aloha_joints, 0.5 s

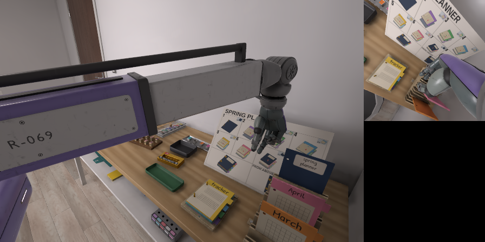R joints 3 97 229 0 -92 -18, 739 -34 247, -51 -15 -85, 82 20 -53, 16, tips 15 32 122, 24 63 123, 6 63 123, -9 31 79, -18 32 70. Torso joints 693. Base. Camera 321 -305 517, 46 80 -38, 87 -49 1
[0.059, 1.689, 0.229, 0.007, -1.603, -0.312, 0.17, 0.015, 0.032, 0.122, 0.024, 0.063, 0.123, 0.006, 0.063, 0.123, -0.009, 0.031, 0.079, -0.018, 0.032, 0.070, 0.693, 0.000, 0.000, 0.000]

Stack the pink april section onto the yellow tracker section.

[0.242, 1.743, 0.165, 0.231, -1.327, -0.528, 0.18, 0.015, 0.033, 0.121, 0.024, 0.063, 0.123, 0.006, 0.062, 0.123, -0.009, 0.031, 0.077, -0.018, 0.032, 0.071, 0.693, 0.000, 0.000, 0.000]
